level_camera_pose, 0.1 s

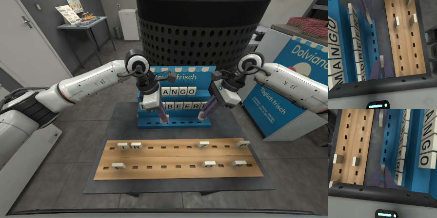R 186 401 327, -31 95 -1, -1 1 100, 11. L 5 385 295, 30 95 -1, 1 -1 -100, 11. Base. Head 0 48. Camera 1353, 0 74 67, 100 0 0
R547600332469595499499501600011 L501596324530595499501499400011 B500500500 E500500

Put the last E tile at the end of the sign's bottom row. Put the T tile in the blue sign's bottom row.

R546605333469595500499500600000 L503601332531595500501500400000
